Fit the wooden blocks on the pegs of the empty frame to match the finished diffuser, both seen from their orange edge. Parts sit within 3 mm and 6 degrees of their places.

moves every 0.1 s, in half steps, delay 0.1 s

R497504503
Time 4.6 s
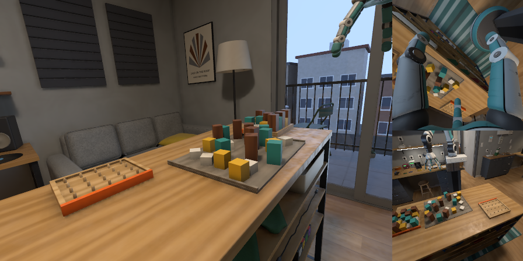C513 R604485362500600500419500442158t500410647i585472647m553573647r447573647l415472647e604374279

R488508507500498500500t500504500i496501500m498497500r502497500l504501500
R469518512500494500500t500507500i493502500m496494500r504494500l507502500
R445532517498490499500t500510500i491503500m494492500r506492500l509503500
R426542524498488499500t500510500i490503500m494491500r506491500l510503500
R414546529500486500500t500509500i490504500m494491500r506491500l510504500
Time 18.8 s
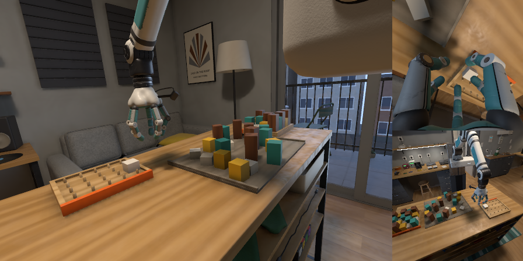C513 R465532401500600498410499457061t500462646i537488646m522531646r478531646l463488646e520411338

R619492557501506498500
R621496558502506499500
R621500556502506499500
R621500556502506501500
R621500558502506501500
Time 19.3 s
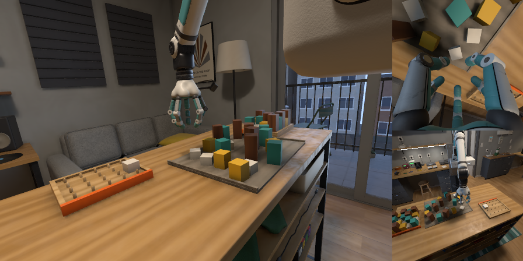C513 R497530416500600499407500462061t500462646i537488646m523531646r477531646l463488646e536407345

R619504557501506498500
R615516556501506498500
R604532551500506500500
R566564529
R524588509
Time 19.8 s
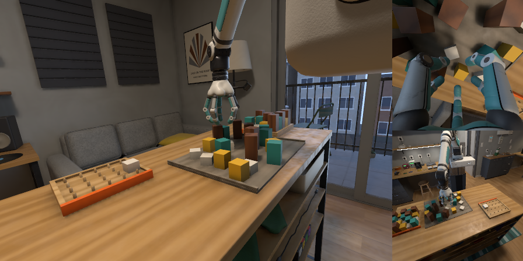C513 R527535431499600499405499468061t500462646i537488646m523531646r477531646l463488646e548414354

R501584498502500499500
R497560497
R499530498
hold
hold
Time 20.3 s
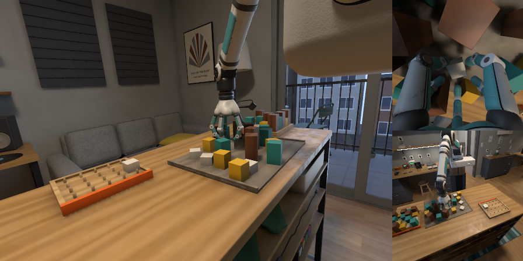C513 R528551432500600500405500468061t500462646i537488646m523531646r477531646l463488646e547422358

hold
R501502498
hold
R499502498
R499502496
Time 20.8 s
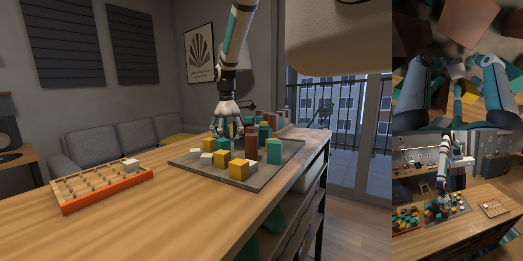C513 R528551432500600500405500468061t500462646i537488646m523531646r477531646l463488646e547422357

hold
hold
hold
R500518500t500503500i498501500m498497500r502498500l502500500
R500534500t500507500i494502500m496495500r504495500l506502500
R500534500t500510500i491503500m494492500r506492500l509503500
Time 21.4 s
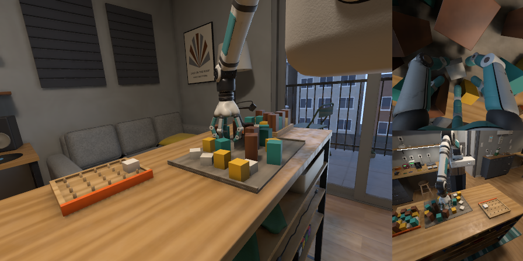C513 R528554431500600500405500468059t500463646i536488646m522530646r478531646l464488646e547425358

R500522500t500511500i489504500m494491500r507491500l510503500
R501510498t500505500i494502500m497496500r503496500l509503500
Rt500504500i496502500m497496500r503496500l504501500
Rt500502499i497501499m498497499r501497499l503501499
Rt500507497i491502496m494492496r505492496l508502496
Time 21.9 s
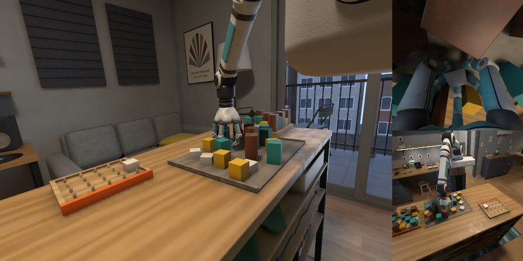C513 R528558432500600500405500468041t500473647i528491647m517523647r483523647l472491647e546427359

R501498498t500510496i487503494m491489494r508489494l513504494
R501474498t500509496l513504494
R501446498t500509496l513504494
R501414498r508489494l514504494
R495398495500498500500t500509496i488502495
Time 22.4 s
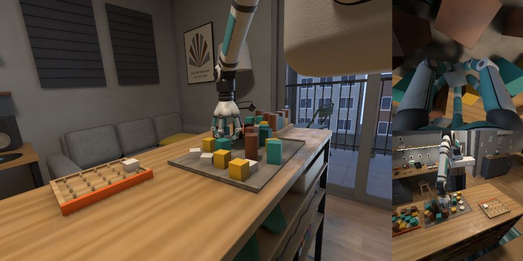C513 R528547431500600500405500468038t500474646i526492646m516521646r484522646l472491646e547419356

R469408477500490500500t500510495i487502494m491491494r508488493l515505493
R438434455500484500500m490491494
R413464440500478500500
R403488433498474499500r508488494
R400502430498474499500
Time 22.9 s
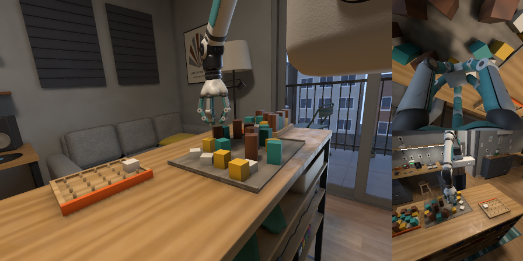C513 R510531419500600500412500453037t500474646i526492645m516521646r484522646l472491646e540406346

R400502430500474500500
R400500428500474500500i487501495m490492494
R400500428500472500500
R401502430500472500500
R401504432499474502500
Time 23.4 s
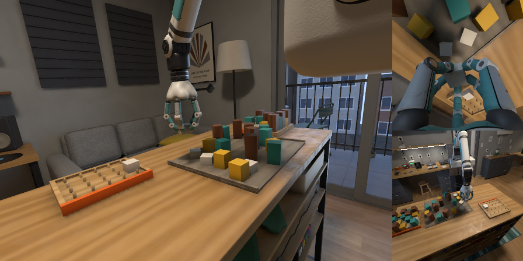C513 R482532400501600501427501432037t500474646i526492646m516521646r484522646l472491646e526404336

R401506430499474502500
R401508430500474500500
R401514430500474500500i487500495m489493495l516504493
R405520433499474502500
R417528441499478502500
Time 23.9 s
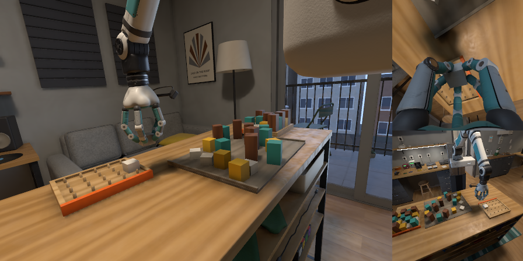C513 R454535381501600501446501416037t500474646i526492646m516521646r484522646l472491646e512408328

R433536452499482502500
R456540466499488502500
R478538481499494502500
R494522492i487499495
hold
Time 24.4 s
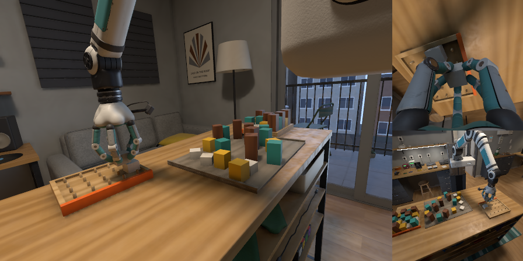C513 R443544373501600501455501411037t500474646i526492646m516521646r484522646l472491646e504416326

R502500501
R502500501500498500500
hold
hold
R504502499i488498495m489494495l516505492
hold
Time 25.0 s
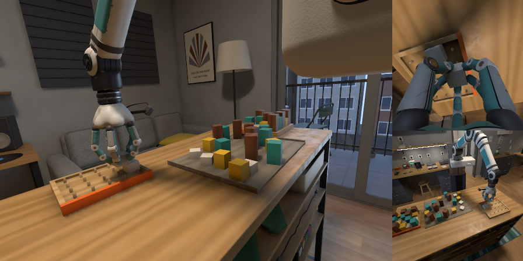C513 R443544373501600501455501410037t500474646i526492646m516521646r484522646l472491646e504416326

R504506501499500502500
R508514502497500503500
R510518501
R506514500
R502512499499500502500
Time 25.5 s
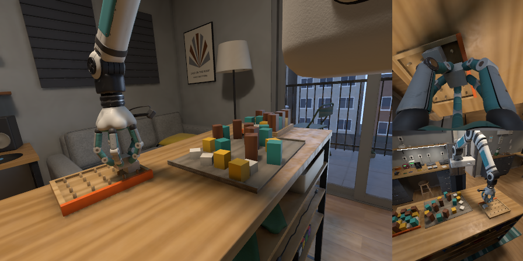C513 R444547373499600499455499410037t500474646i526492646m516521646r484522646l472491646e504417327

R502516501
R502520501
R502520499
R502520499i488497495r508487493
R502520499
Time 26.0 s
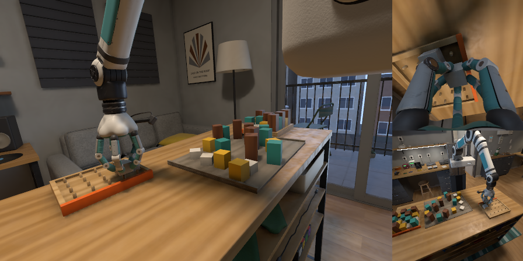C513 R444551373499600499455498410037t500474646i526492646m516521646r484522646l472491646e503420328

R502518499
R504518499
R504516501
hold
hold
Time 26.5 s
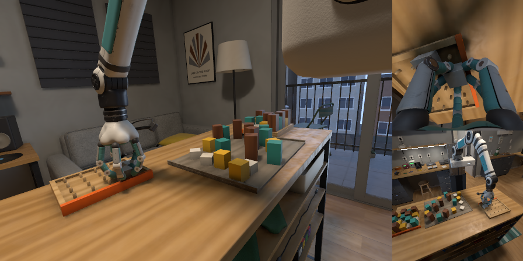C513 R443555373498600499455498410037t500474646i526492645m516521646r484522646l472491646e502423329

R504502501t500508497i492499498m493495497r506491496l512504495
R504500501t500503499i497499499m497499499r502497498l504501498
Rt500499500i501500500m500501500r499500500l500499500
R504500501
R504498501t500499500i501499500m500501500r500500499l500499500
R502492501t500499500m500501500r500500499l499500500
R502472501t500497500i503498500m502502500r499502500l497499500
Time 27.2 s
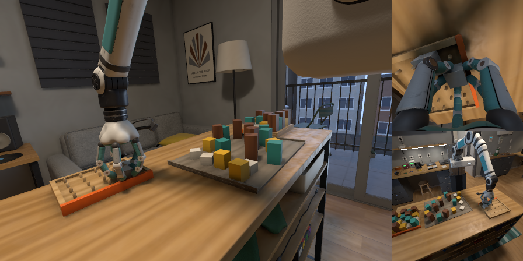C513 R444555373499600499455498410041t500473646i527492646m517523646r482524646l470490646e503422329

R511450499t500492500i507496500m505506500r496505500l493498500
R552450494500502500500t500490500i509496500m506508500r494507500l491497500
R593462489r496506500l494498500
R615478489500504500500l498499500
R624492490501504498500t500498500
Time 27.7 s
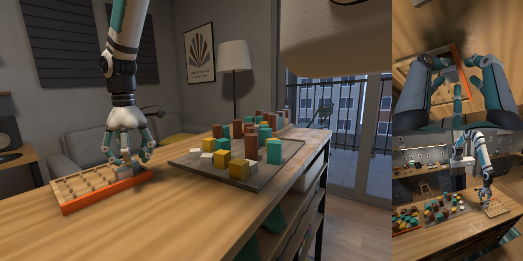C513 R457544372498600499454499411060t500462646i536488646m522530646r478531646l462488646e512406327

R626500488501504498500
R626502488501504498500
R626502488501504498500
R626502488501504498500
R626502488501504498500
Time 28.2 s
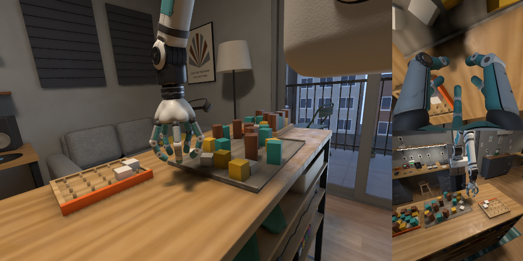C513 R491544369499600500451499413062t500461646i537488646m523531646r478531646l463488646e528395328

R622504487501504498500
R612506488499504498500
R598508491
R573512494501502498500
R547516495
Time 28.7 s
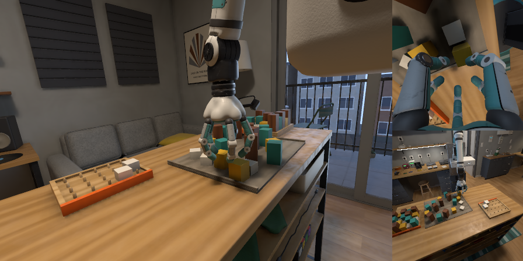C513 R521545366500600500448500415062t500461646i537488646m523531646r478531646l463488646e540390331

R524512496
hold
hold
hold
R500518500500496500500t500502500i498501500m498498500r501498500l503501500
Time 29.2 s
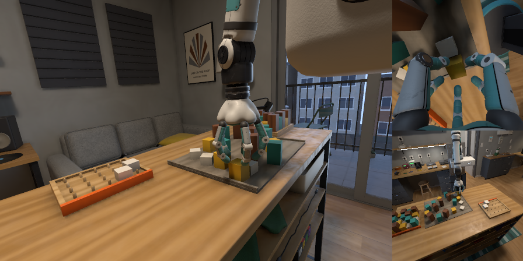C513 R525547366500600500447500415062t500461646i537488646m523531646r478531646l463488646e541391332

R502532501500494500500t500506500i495502500m496495500r503495500l506502500
R502532501t500509500i492503500m494492500r505493500l509503500
R502522501t500511500i490503500m493491500r506491500l511504500
Rt500505500i496502500m497497500r502496500l504501500
Rt500503499i495502499m497495498r503496499l505502498
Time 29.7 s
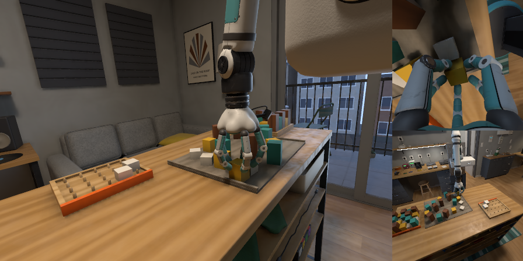C513 R525553366500600500450500414043t500471646i529490646m518524647r482524646l472491647e539395336

R502502499t500505497i491503496m494492495r505493496l510503495
Rt500509496i487504494m491488493r508489494l515505493
R500498500i488503494
R493476502i489502496m492491495r506491496
R482452505500498500500i490500496
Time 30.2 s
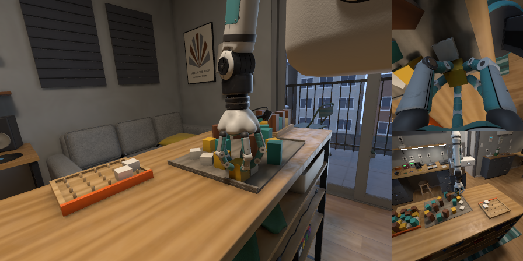C513 R525552366500600500450500414038t500473645i526493645m517521645r484522645l473491646e540394334

R454440514m492493496
R424442524
R403454533499498502500
R392470536499496502500
R388482536
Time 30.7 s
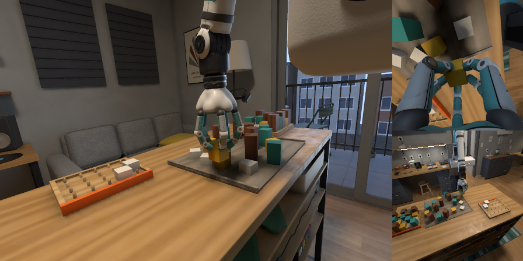C513 R506537372500600500451500413038t500473645i526493645m517521645r484522645l473491646e534390327

R388490536499498502500i490499496m491493496l514504494
R387494538501498502500
R387498538501498502500
R388500536501496502500
R388502536i490499496m490494495r505491495
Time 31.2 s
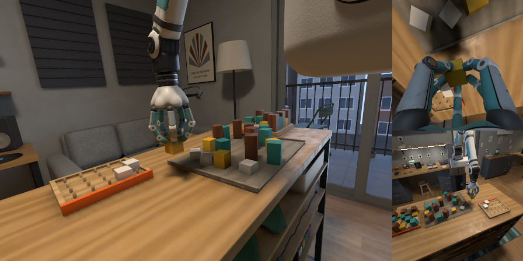C513 R474535383500600500453500412038t500473645i526492645m517521645r484521645l473491646e520402330

R387504538501498502500
R390504537
R401506534501498502500i490498496m491494496l515505493
R415508530
R436510521501498502500
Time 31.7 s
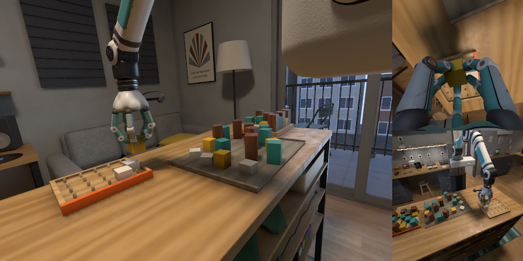C513 R444536393499600501455500410038t500472645i526492645m516521645r484521645l473491646e507422334

R458510515
R479508508
Rt500508496i490497496m491495496l514505493
hold
hold
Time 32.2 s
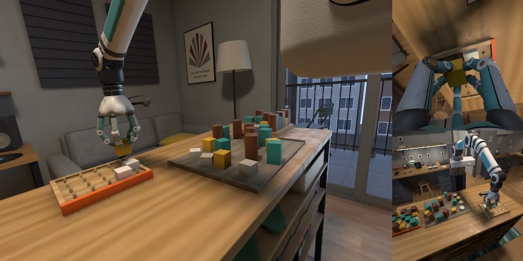C513 R435538396499600501456500410038t500472645i526492645m516521645r484521645l473491646e504429334

R504500499
R504502499
R504510499
R502520499i490496496m491496496l515505493
R502528499
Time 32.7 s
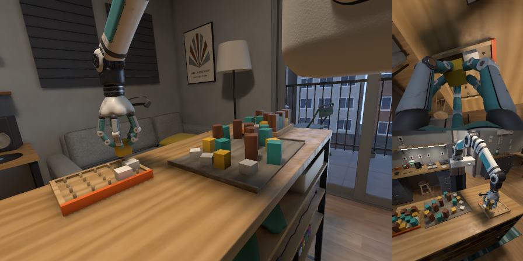C513 R436540395499600501456500410038t500472645i526492645m516521645r484521645l473491646e504430335

R502528499500500500500
R502524501
R502520501
R504518499
R505520497
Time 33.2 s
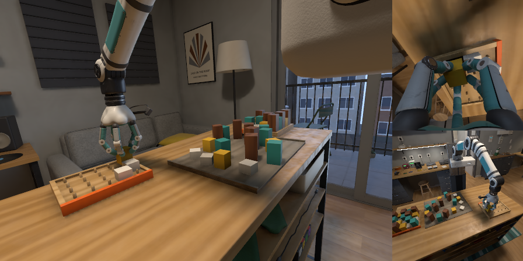C513 R436547395499600501456500410038t500472645i526492645m516521645r484521645l473491646e503435336

R504520499
R502516501
R502508501t500509496i490495496m491497497
hold
hold
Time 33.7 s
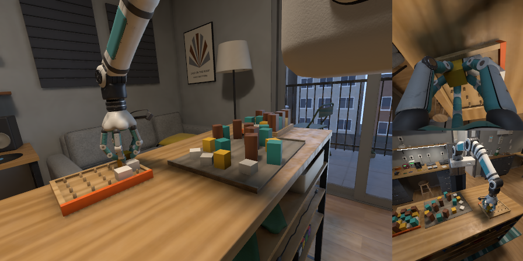C513 R436550395499600501456500410038t500473645i526491645m516521645r484521645l473491646e502437336

Rt500504498i495498499m495498499r503496498l508503497
Rt500499500i500501500m500499500r500499500l501500500
R502500499i501500500m500501500r499500500l499500500
R504498499t500499500m500501500r499500500
Ri501499500m500501500r500501500
R502494501t500499500m501501500r500501500l499500500
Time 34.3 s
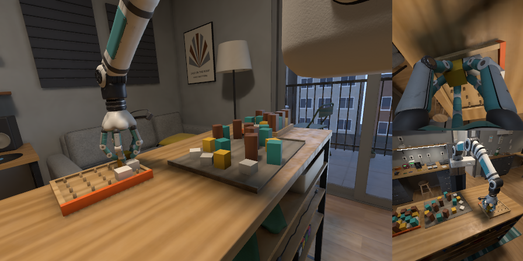C513 R436550395499600501456500410041t500471645i527492645m517522646r482523645l470490646e503437336

R502472501t500495500i505497500m503505500r497504500l496498500
R508452500t500492501i508497501m505509500r495507500l492497500
R545456511500496500500t500492501i508497501m505508501r495507501
R582472526498492499500l496499500
R607486535498492499500i503499501
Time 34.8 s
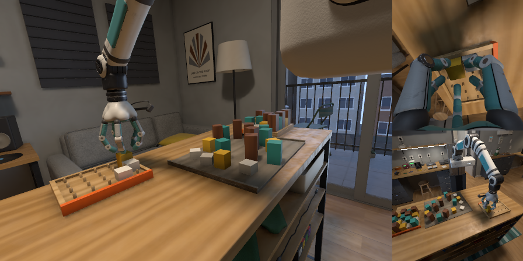C513 R442542397499600501458501409058t500463646i535489646m522530646r478529646l464488646e508426337

R614496537501492498500r499502500
R615502535501492498500t500499500
R615504535499492498500r500501500
R615510535498492499500
R610516536500492500500
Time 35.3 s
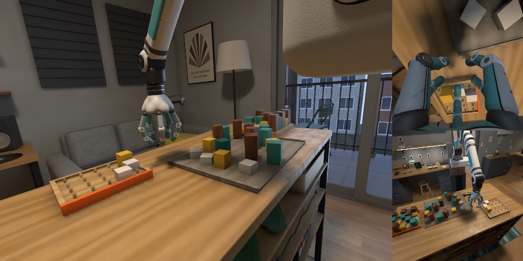C513 R472541407500600500465500406062t500461646i537488646m523531646r477531646l463488646e522416343

R596528530501492498500
R576536524501494498500
R548542514500496500500
R526540505
R510524503
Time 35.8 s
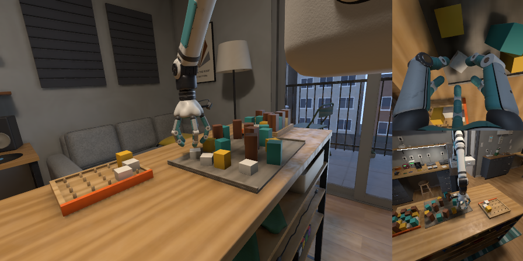C513 R493550414500600500470499404062t500461646i537488646m523531646r477531646l463488646e529419349

hold
R501500498
hold
hold
hold
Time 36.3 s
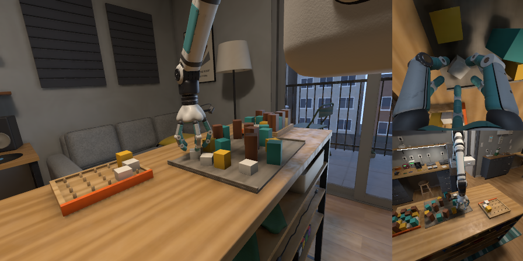C513 R493551414500600500470500404062t500461646i537488646m523531646r477531646l463488646e529420349

hold
R502500501
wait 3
R502520499t500503500i497501500m498497500r502498500l502501500
R503536497500498500500t500506500i494502500m496495500r504495500l506502500
R503534497t500509500i491503500m494492500r505492500l509503500
R501522498t500511500i489503500m493491500r506491500l511503500
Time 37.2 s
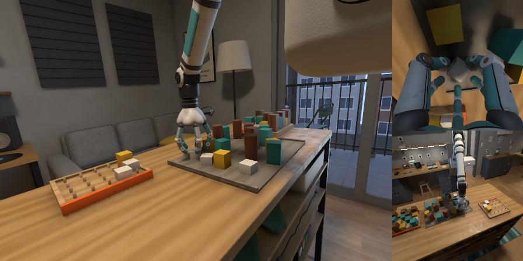C513 R493556414500600500471500404054t500465646i533489647m521528647r479529646l466489646e528423350

R501510498t500501499i497501499m498498499r501498499l502501499
R502504499t500505498i492503497m495493497r505494497l507502497
Rt500507496i488504494m493490494r507490494l511504494
Rt500510496i485505493m491488493r509488494l514504494
R500496500m492489494
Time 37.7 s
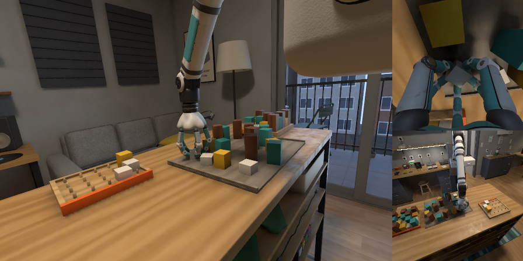C513 R493558414500600500471500404039t500472645i527491646m515522645r483522645l474492645e528424351

R497474497500502500500t500508497m493490495r509492496l511502496
R490448491500506500500r509495497l510499497
R467430478500512500500r510496497l510498497
R442426463500520500500t500508497r510496496
R419440450501528498500
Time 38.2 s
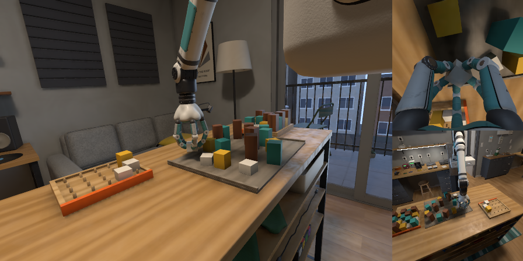C513 R488546411500600500465500406037t500472645i527491646m515521645r483519645l475494645e526414344

R406460442501534498500r511496496l511497496
R399478438500536500500
R397488437500536500500
R397496437498538499500l511496496
R397500437498538499500
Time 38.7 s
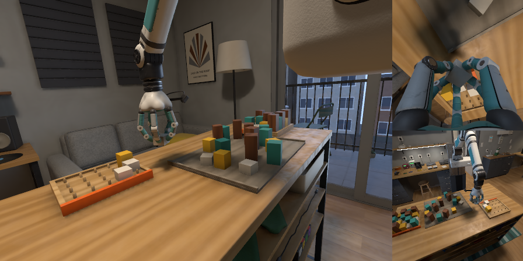C513 R461538394501600500437501423037t500472645i527491646m516521645r483520645l475494645e513414334

R399504438500536500500r512497496l511495496
R401508438499536502500
R410512443499534502500
R424516451499528502500
R447522466499520502500
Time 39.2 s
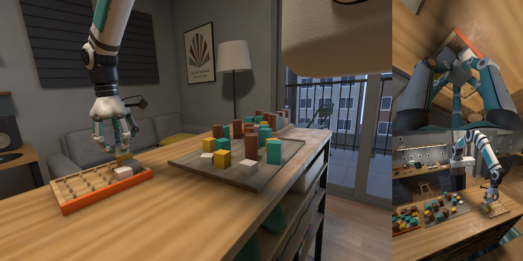C513 R434539378502600500415501448037t500472645i527491646m516521645r483520645l475494645e500423327

R467526478499512502500t500509496m492490494r512498496l510494496
R486518490500506500500
hold
R504498501499500502500i486506494r513499496l510493497
R504498501
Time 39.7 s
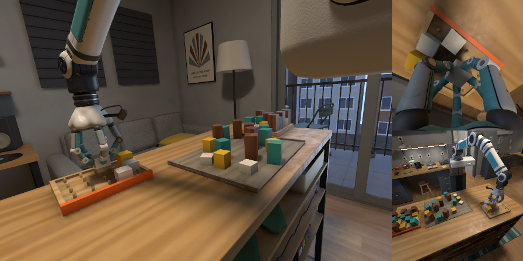C513 R427544374502600499411501455037t500472645i527491646m516521645r483520645l475493644e498428326

hold
R502504499
R502512501499498502500
R502520501498496501500
R502526501
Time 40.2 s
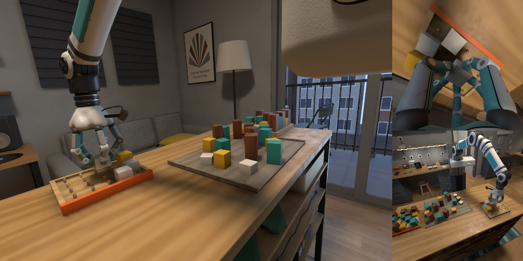C513 R427545374501600499411500454037t500472645i528491646m516521645r484520645l475493645e497430326

R502530501
R502526499i485506493m492489494
R502520499
R502518499
R502518501
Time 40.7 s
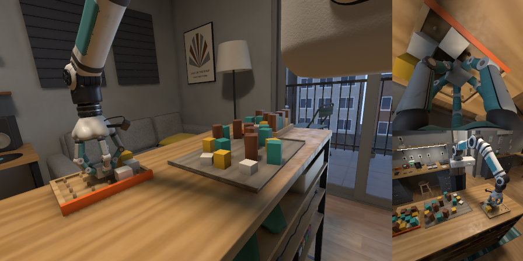C513 R427552374501600498411500454037t500472645i528491646m516521645r484520645l475493645e496434327

R504518501
R504518499r512500497l509493497
R502510499
hold
hold
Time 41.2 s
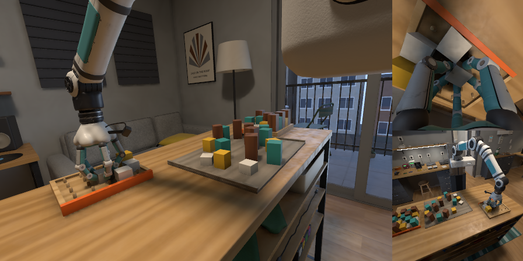C513 R427555374501600498411500454037t500473645i528491646m516521645r484520645l475493645e496437327

Rt500505498i492503497m496494497r505499499l504498499
R502502499t500500501i499500500m500499500r500499500l501500500
R502500499t500499500i501500500m500501500r500501500l499500500
Rm500501500r500501500l499499500
R502500499t500499499i501500500m500501500r500502500l499499500
R502494499m501501500r500502500l499499500
R504470501t500495500i504499500m503504500r497506500l495497500
R510444501500498500500t500492501i508497500m506507500r495509501l491496501
R538428505500496500500t500492501i507498500m505507500l491496501
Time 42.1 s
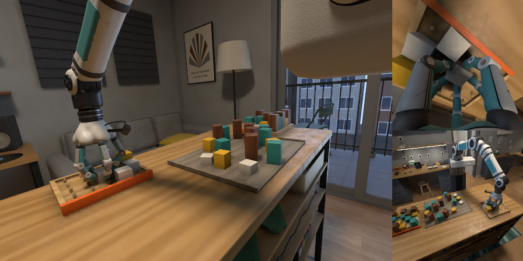C513 R427551374501600498412500453046t500468645i532490647m518525646r481523645l472492645e497431327

R570424510500492500500i504499500m504505501r497506501
R599440516500488500500m502503501l496498501
R617462519500486500500
R624480519500486500500
R626490517500484500500
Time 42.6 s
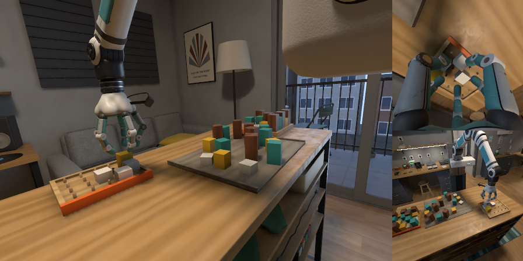C513 R450535378500600499417499445060t500462646i537488647m523531647r478531646l463488646e512408327

R626496517500484500500t500499500
R626500519502484501500
R626504519502484499500
R628508518501486498500
R626512517500486500500
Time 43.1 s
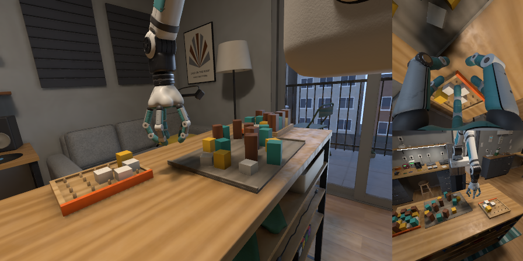C513 R484535383500600500426500433061t500461646i537488647m523531647r477531646l463488646e528397331

R622518518500486500500
R610528517501486498500
R590538513501488498500
R560544509
R532542503502498499500
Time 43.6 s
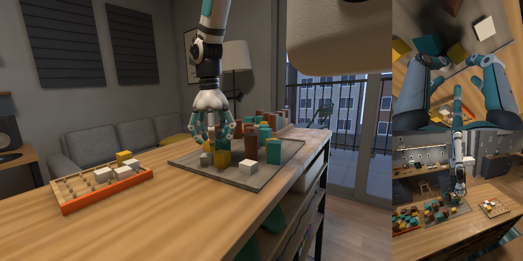C513 R513542388500600499435499424061t500461646i537488647m523531647r477531646l463488646e539397337

R513524499502498499500
R505508497
R502502499500500500500
hold
R500500500
